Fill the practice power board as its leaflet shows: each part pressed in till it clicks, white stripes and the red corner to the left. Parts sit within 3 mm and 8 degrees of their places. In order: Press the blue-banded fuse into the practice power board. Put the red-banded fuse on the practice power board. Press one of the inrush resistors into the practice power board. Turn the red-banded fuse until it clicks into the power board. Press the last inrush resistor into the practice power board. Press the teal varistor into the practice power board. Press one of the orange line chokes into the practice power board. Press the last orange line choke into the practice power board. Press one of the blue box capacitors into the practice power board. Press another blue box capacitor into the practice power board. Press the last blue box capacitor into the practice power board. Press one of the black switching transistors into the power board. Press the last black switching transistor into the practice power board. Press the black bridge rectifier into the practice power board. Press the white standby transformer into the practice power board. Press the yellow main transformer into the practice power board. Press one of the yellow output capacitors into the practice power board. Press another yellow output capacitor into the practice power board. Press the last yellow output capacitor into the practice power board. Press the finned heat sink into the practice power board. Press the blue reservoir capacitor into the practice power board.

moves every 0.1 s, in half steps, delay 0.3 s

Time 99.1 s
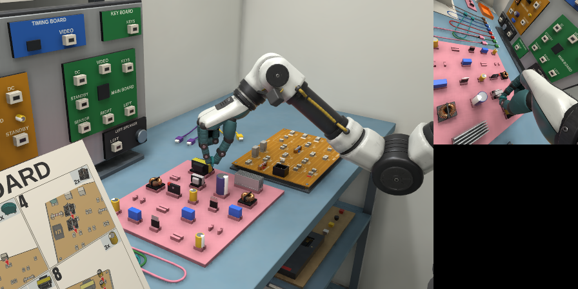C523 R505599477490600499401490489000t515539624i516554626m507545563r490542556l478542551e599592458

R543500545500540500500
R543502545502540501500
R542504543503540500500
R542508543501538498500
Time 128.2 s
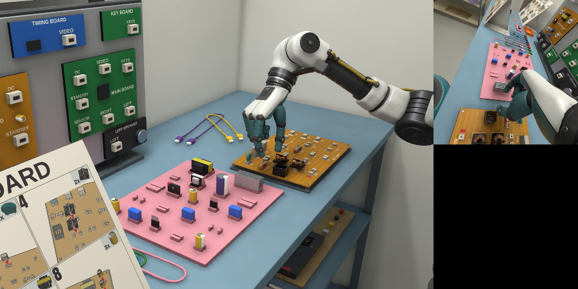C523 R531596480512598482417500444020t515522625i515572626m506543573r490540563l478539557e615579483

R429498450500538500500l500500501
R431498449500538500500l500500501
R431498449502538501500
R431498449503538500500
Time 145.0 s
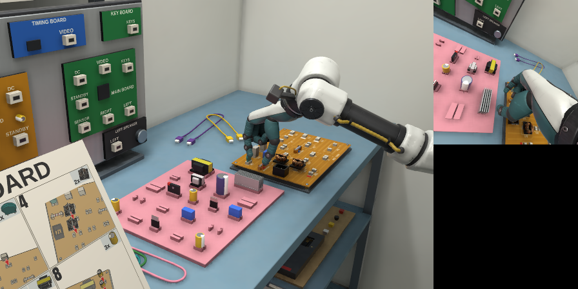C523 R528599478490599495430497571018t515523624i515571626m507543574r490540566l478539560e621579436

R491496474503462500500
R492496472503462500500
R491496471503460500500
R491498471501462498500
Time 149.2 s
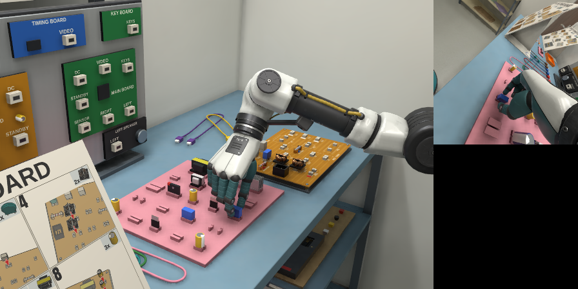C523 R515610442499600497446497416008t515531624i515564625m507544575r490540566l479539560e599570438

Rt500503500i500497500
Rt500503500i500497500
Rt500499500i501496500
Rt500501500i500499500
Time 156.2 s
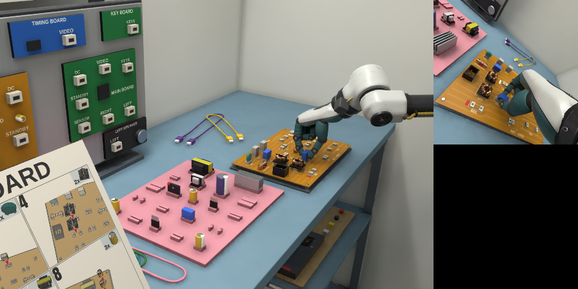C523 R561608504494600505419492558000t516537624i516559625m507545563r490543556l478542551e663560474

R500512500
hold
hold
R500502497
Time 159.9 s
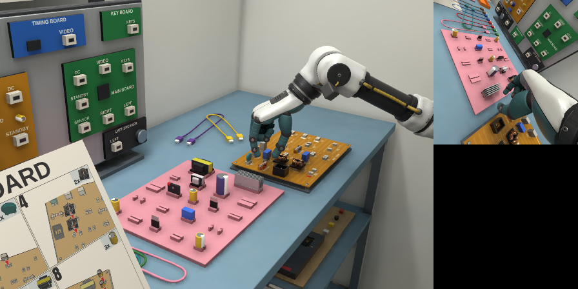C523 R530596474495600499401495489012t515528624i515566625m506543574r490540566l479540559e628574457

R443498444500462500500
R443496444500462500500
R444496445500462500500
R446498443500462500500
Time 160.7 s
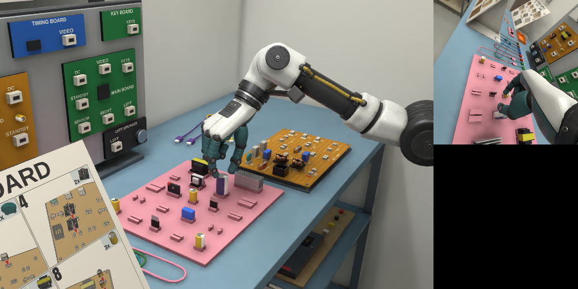C523 R506597452497600497421495439012t515528624i515566625m506543574r490540566l479540559e597567442

R453526450500466500500
R464534462500474500500
R481532476502484501500
R495516490
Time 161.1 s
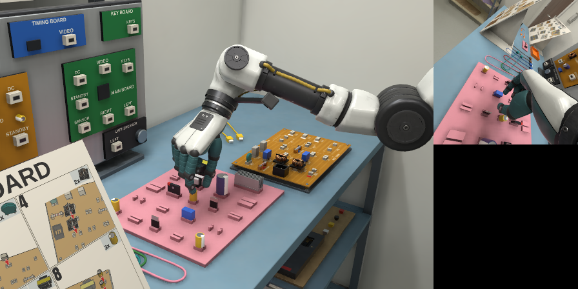C523 R495600442498600497440496420012t515528624i515566625m506543574r490540566l479540559e582557436

hold
hold
R501496498
hold
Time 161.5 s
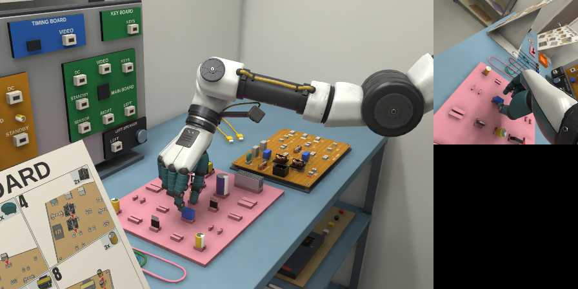C523 R492605439498600497446496416012t515528624i515566625m506543574r490540566l479540559e578553435

R501500498
R501504498
R501510498
R501512498e495486503
R501512498
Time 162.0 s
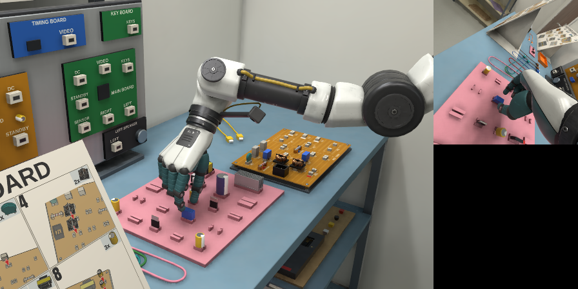C523 R492606439498600497445496416012t515528624i515566625m506543574r490540566l479540559e578553435

R501510498
R503512497
R503506497
hold
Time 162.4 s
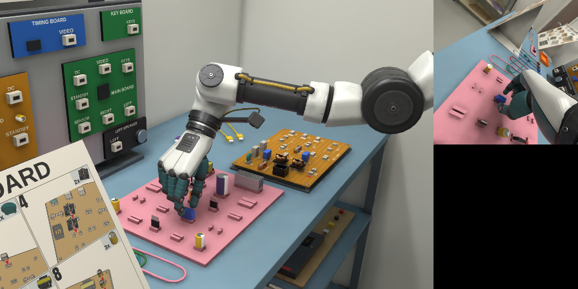C523 R492609439498600497445496416012t515528624i515566625m506543574r490540566l479540559e577551436

hold
hold
hold
hold
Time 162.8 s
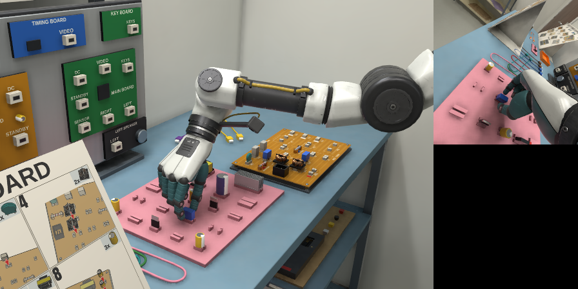C523 R492610439498600497445496416012t515528624i515566625m506543574r490540566l479540559e577551436

R504496498
hold
R504496498
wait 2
Rt500505500i500496500
hold
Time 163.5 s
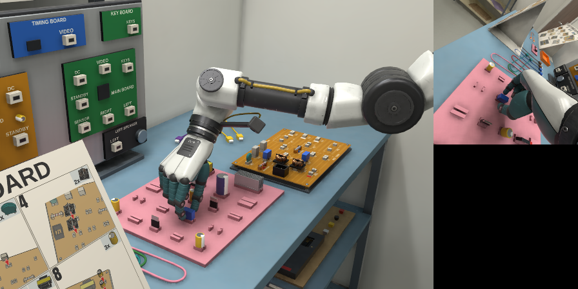C523 R492610439498600497445496416012t515528624i515566625m506543574r490540566l479540559e578551435

Rt500505500
Rt500504500i500496500
Rt500504500i500496500
Rt500504500
Rt500504500i501496500
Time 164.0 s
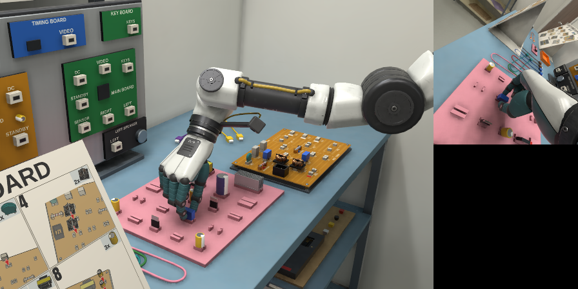C523 R492610439498600497445496416005t515533624i515562625m506543574r490540566l479540559e578551435

Rt500503499i500497499
Rt500507497i501493497m500500498r500500498l500500499
Rt501512495i502488495m500500497r500500497l500500497
hold
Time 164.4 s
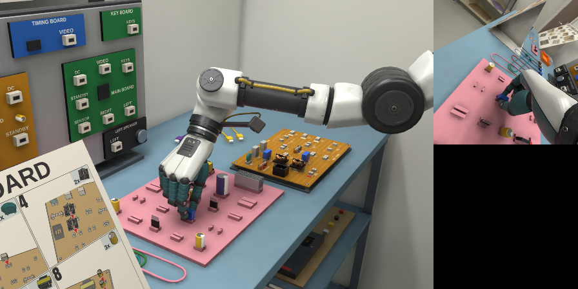C523 R492610439498600497445496416001t515535625i516559626m506543574r490540566l479540559e578551435

Rm500500497r500500497
Rm500500497r500500497l501501498
R503492497m500500497l501501498
R504484498m500500497r500500497l500501498
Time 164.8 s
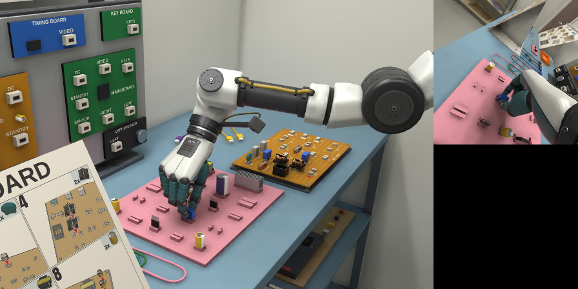C523 R492610439498600497445496416000t515536624i516558625m506544571r490540562l479540556e578551435

R506466502500504500500
R509446511500508500500m500500497r500501497l500500498
R524434531500520500500
R537432552500530500500m500500497r500501498l500501498
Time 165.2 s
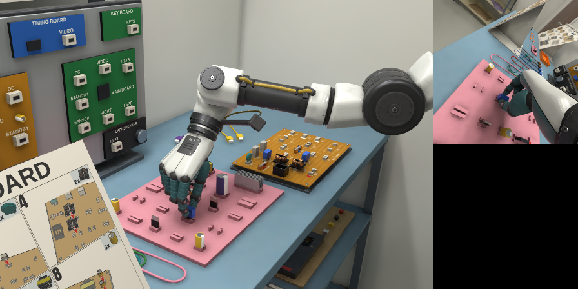C523 R493607439498600497445496417000t515536624i516558625m506544568r490540560l479541554e579553435

R549448565498536499500
R551464572498538499500t502511497m500501498r499501499l500501498
R553482574500538500500
R553488574500540500500
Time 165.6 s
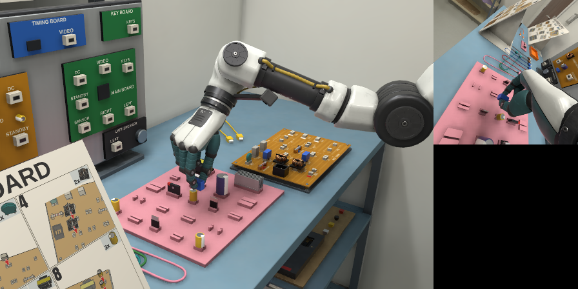C523 R499595449497600497430496428000t515536624i516558625m506544565r490541557l478541552e588560440

R551494572500540500500m500500499r500501499
R551496572501538498500
R551498572501538498500
R553498574500540500500
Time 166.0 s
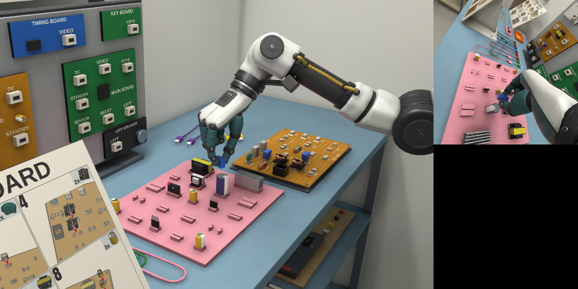C523 R510593464496600498413496451000t515536624i516558625m506545564r490542557l478542551e601566450

R553498574500540500500
R551496572500538500500
R550496574500538500500
R552496575500540500500
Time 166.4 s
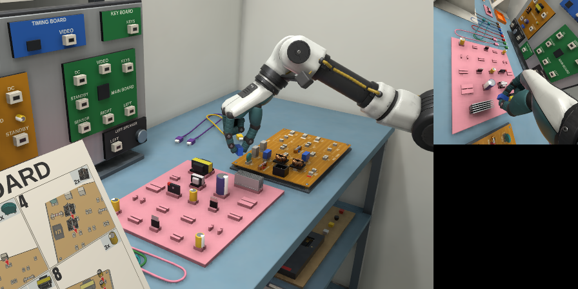C523 R520593480496600499403496476000t515536624i516558625m506545563r490542556l478542551e616568461

R553498574500540500500
R551498572500538500500
R551498572501538498500
R553500574501540498500
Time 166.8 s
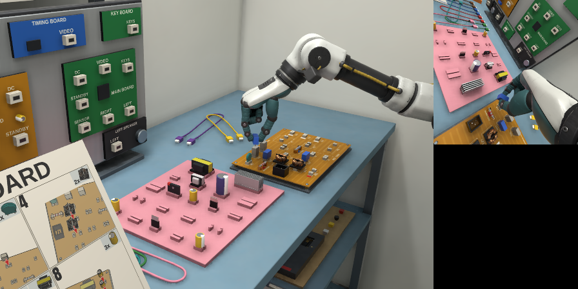C523 R530593495496600500400496504000t515536624i516558625m506545563r490542556l478542551e630564471

R553506574500540500500
R551514572500540500500
R548526570500538500500
R542540562503534500500
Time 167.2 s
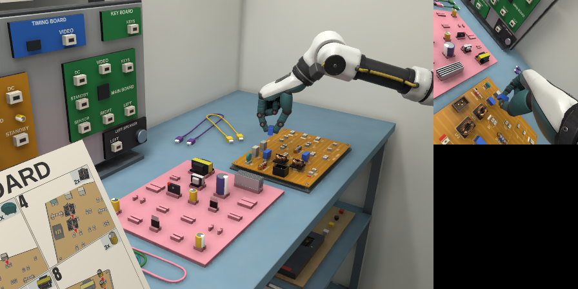C523 R541593511496600500405496531000t515536624i516558625m506545563r490542556l478542551e642557481

R530548542503524500500
R517546520500516500500
R508528506500508500500
hold
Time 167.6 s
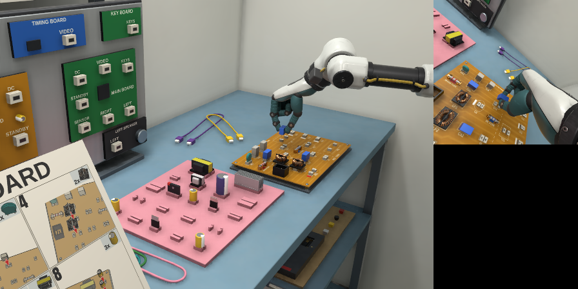C523 R550603524497600502415496553000t515536624i516558625m506545563r490542556l478542551e648555482

R498498499
hold
hold
hold
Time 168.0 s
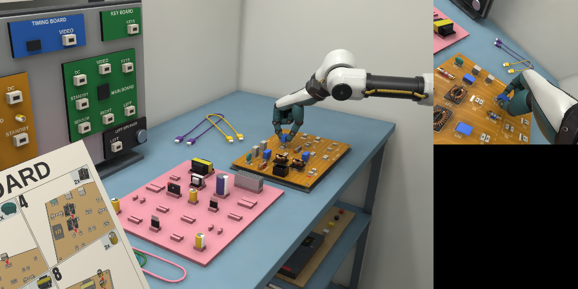C523 R550605525496600502417496555000t515536624i516558625m506545563r490542556l478542551e648557480

hold
hold
R498496499
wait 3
R500500497501504498500
R500502497500506497500
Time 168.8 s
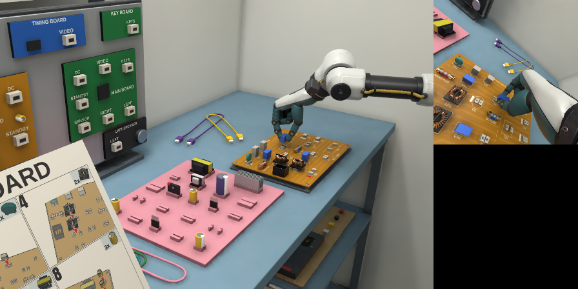C523 R550605525497600502417496555000t515536624i516558625m506545563r490542556l478542551e647557480

R500502497
R498500499
R500502497
R500502497
R501502498
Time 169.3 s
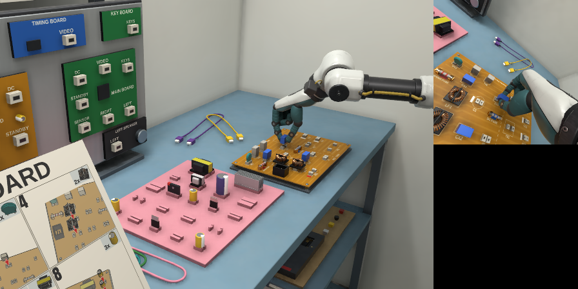C523 R550606525498600501418497557000t515536624i516558625m506545563r490542556l478542551e646558479

R501502498
hold
hold
hold
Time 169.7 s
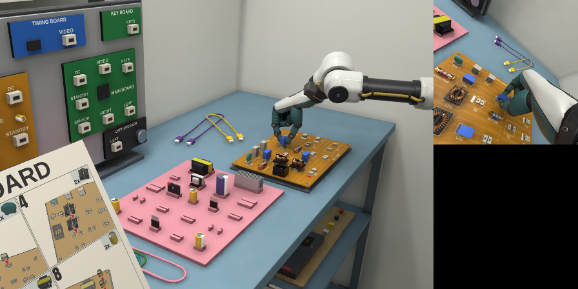C523 R550607525498600502418497557000t515536624i516558625m506545563r490542556l478542551e646559479

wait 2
R500502497
R500506497
R501510498
R501512498
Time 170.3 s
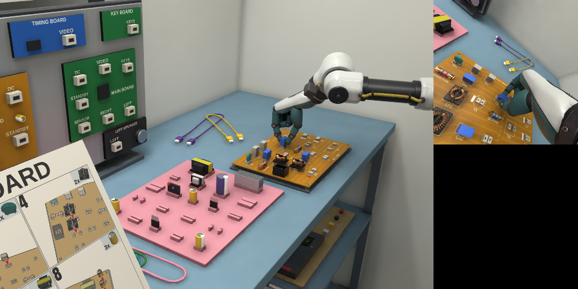C523 R550607525498600502418497557000t515536624i516558625m506545563r490542556l478542551e646559478

R501512498
hold
R501510498
R500506497t502512496i501490497r500501500
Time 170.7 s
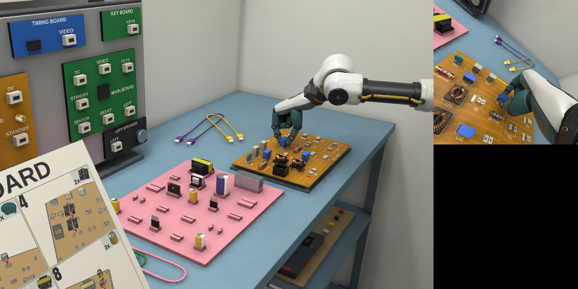C523 R550608525497600502418497557000t515536624i516558624m506545563r490542556l478542551e646559478

R501500498
R501496498
R501494498
R500492497
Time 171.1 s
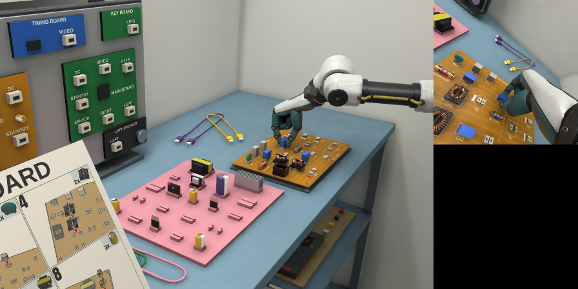C523 R550609525498600502418497557000t515537624i516558625m506545563r490543556l478542551e645560478

hold
hold
Rt501506498i501494498
Rt500501500i500499500
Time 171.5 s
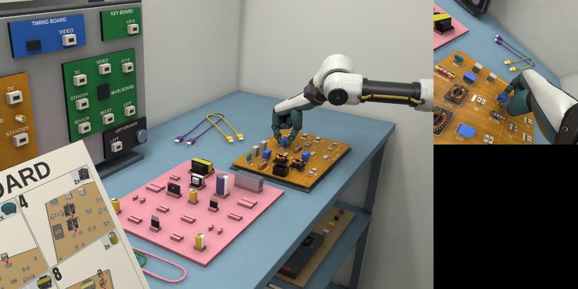C523 R550608525498600501418498557001t516536624i516559625m506545563r490543556l478542551e646559478

Rt500498500i500502500
R500488497t500496500i499504500
R495470490503496500500
R485452477503488500500
R468448454503478500500t500497500i500501500m500500502r500500503l500499501
R451454435503468500500i500501500m500499507r500500504l500498505
R441468421504462498500m500499505r500499504l500498504
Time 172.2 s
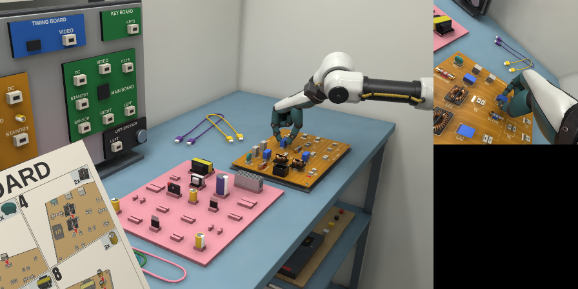C523 R549605524498600503417497556006t515533624i515563625m506545563r490543556l478542551e646558479

R438480419506462500500t500499500m500498506r500498506l501499506
R438490416506460500500m500498504r500499504
R438494416506460500500m500499504l501499504
R441496418504462501500r500500502l500500502
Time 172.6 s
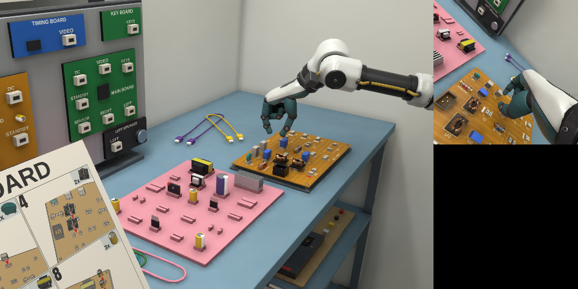C523 R540597511498600505407496536008t515530624i515564625m507543568r490542560l478540555e637563474

R439496417504462501500
R439498417504460501500m500501501l500500501
R439496417506460502500m500501501r500499501
R441498415505460504500m500501501
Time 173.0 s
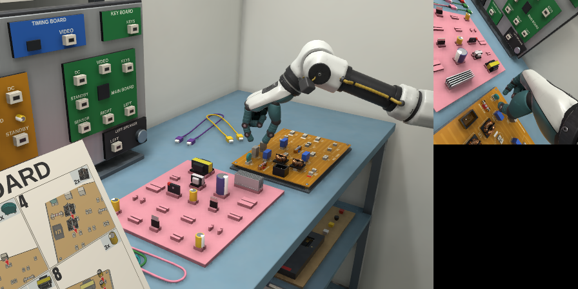C523 R527596494496600508401495509008t515530624i515564625m507542572r490541564l479539559e624570462

R441496415505460504500m500501501
R441496418503460503500
R442496420503462503500
R441496418505462504500
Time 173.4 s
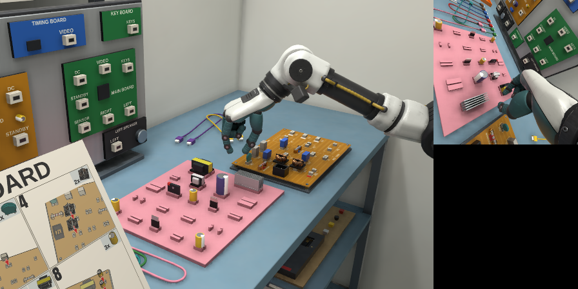C523 R514596478492599509402494481008t515530624i515564625m507543573r490540566l479539560e610571450

R441496418503462505500
R441496418503460505500
R442496417503460505500
R444498418503462505500
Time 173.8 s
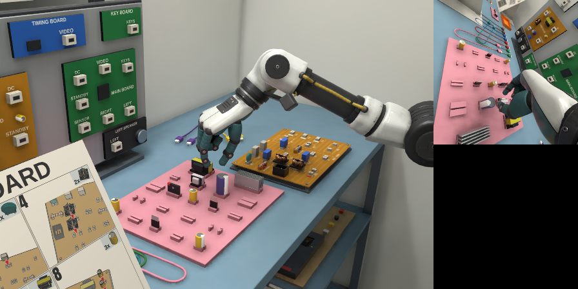C523 R502596462487599510411493455009t515530624i515564625m507543574r490540566l479539560e597568440

R444504421502462504500
R442512420502462504500
R444522424500464506500
R458532441500472506500
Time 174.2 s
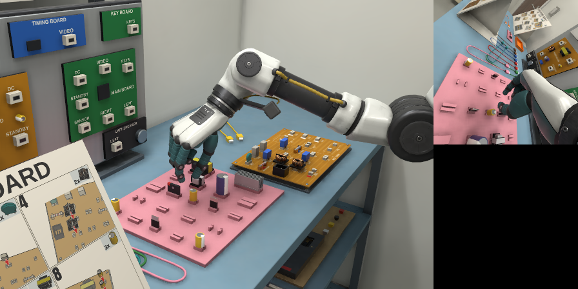C523 R489597445482598507427492432009t515530624i515564625m507543574r490540566l479539560e585560432

R476536464502480504500
R491526482
hold
R503498500
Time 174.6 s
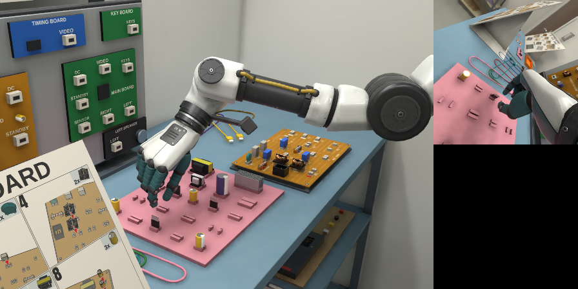C523 R478604431478597503446491416009t515530624i515564625m507543574r490540566l479539560e575549429

hold
hold
hold
hold
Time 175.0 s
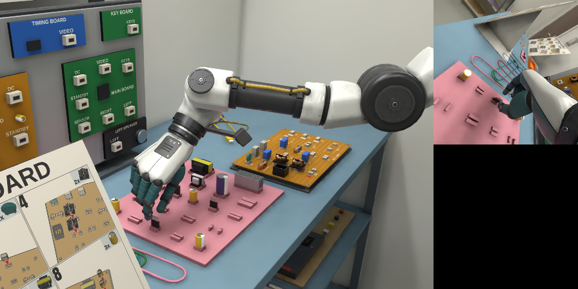C523 R478605431477597503447491415009t515530624i515564625m507543574r490540566l479539560e574548429

R504496498
hold
hold
R501496498
hold
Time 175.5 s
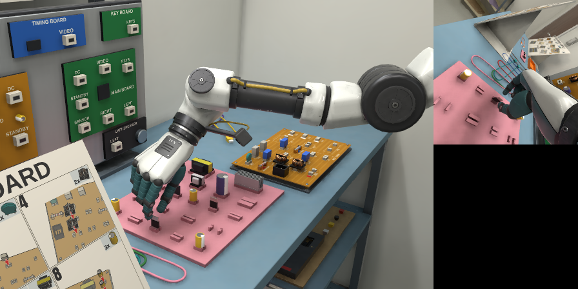C523 R478605431477597503447491416009t515530624i515564625m507543574r490540566l479539560e574549429

hold
R501500498t500501500i500498500
R500504497t500506499i501494499m500500499r500500499l500500499
R500510497t500501500i500498500m499500501r499500500l501500500
R503512497t500506499i500494499m500500499r500500499l500500499
R503514497t500499500i499500500m500500501r500500501l500500501
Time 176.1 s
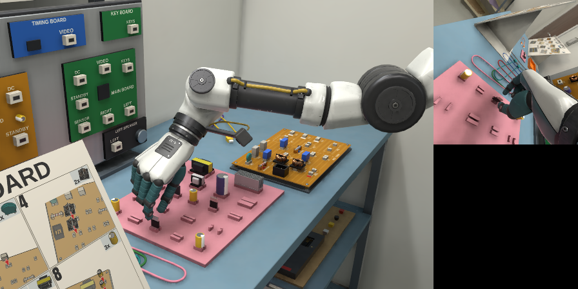C523 R478606431477597503447491416008t515530624i515563625m507543574r490540566l479539560e574548429

R501512498t500504499i500495499m500500499r500500499l500500499
R501508498t500497501i500503501m500500501r500500501l500500501
R501504498
hold
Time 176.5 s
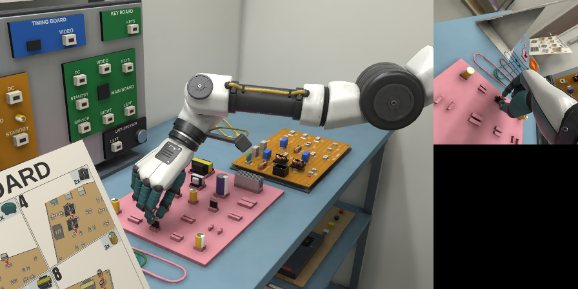C523 R478609431477597503447491416002t515534623i516559625m507543573r490540565l478539559e573547429

hold
hold
Rt500505500i500495500
hold
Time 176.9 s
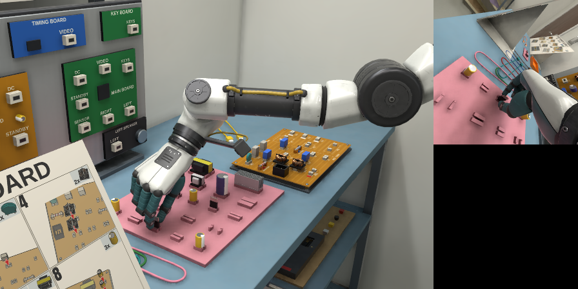C523 R478610431477597503447491416005t515532624i516561626m507543574r490540566l478539560e573546430

Rt500505500i501494500
Rt500504500i501494500
Rt500504500i501494500
Rt500504500i500498500
Rt500503499i501494498l501500499
